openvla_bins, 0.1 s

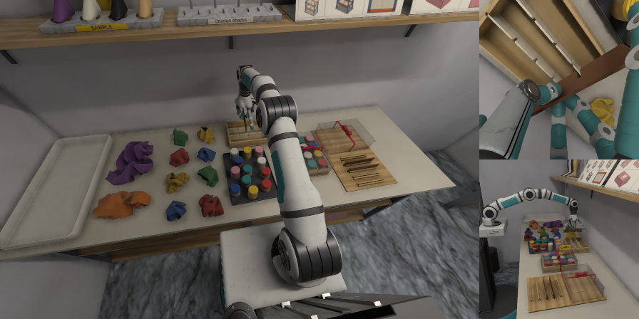R 27 -250 1008, -1 55 84, -100 6 -5, 3, tips 0 -9 146, 101 -33 138, 6 8 147, -7 8 147, -101 -33 138. Base. Camera 854, 0 -59 -81

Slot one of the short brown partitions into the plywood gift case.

120 132 141 128 126 125 0 128 128 128 128 128 128 128 128 128 128 128 128 128 128 128 128 128 128
